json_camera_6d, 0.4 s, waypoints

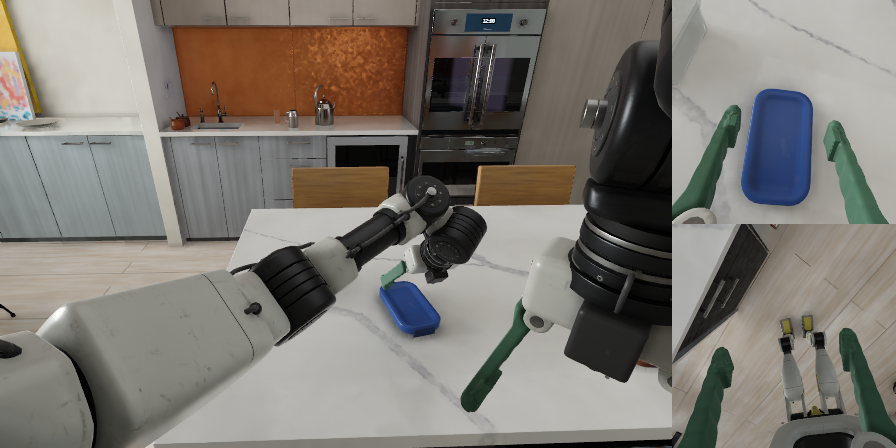R 177 173 292, 0 90 44, 73 30 -61, 124. L 168 124 844, -15 42 89, 98 -9 20, 99. Camera 572, 0 -90 -44
{"right": {"position": [0.177, 0.173, 0.292], "rotation": [0.683, -0.322, 0.656, 0.731, 0.300, -0.613], "gripper": 0.124}, "left": {"position": [0.168, 0.124, 0.844], "rotation": [-0.163, -0.902, 0.400, 0.975, -0.087, 0.203], "gripper": 0.099}}

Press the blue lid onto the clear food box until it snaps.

{"right": {"position": [0.177, 0.173, 0.292], "rotation": [0.683, -0.321, 0.656, 0.731, 0.300, -0.613], "gripper": 0.124}, "left": {"position": [0.169, 0.185, 0.872], "rotation": [-0.199, -0.904, 0.378, 0.965, -0.114, 0.235], "gripper": 0.124}}
